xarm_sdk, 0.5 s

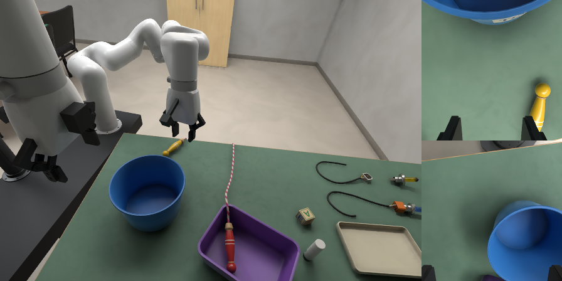R 370 -128 293, 0 0 -100, 0 100 0, 89. L 492 157 152, 3 -18 -98, -97 23 -7, 52. Camera 660 -352 604, -11 73 -67, 98 21 7
right.set_servo_cartesian([369.9, -128.1, 293.4, 180.0, 0.0, 180.0])
right.set_gripper_position(850)
left.set_servo_cartesian([492.2, 156.5, 151.5, -176.1, -9.5, -103.9])
left.set_gripper_position(500)

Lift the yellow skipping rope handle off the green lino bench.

right.set_servo_cartesian([370.0, -128.1, 293.4, 180.0, 0.0, 180.0])
left.set_servo_cartesian([437.5, 227.3, 107.5, -178.9, -2.4, -112.6])
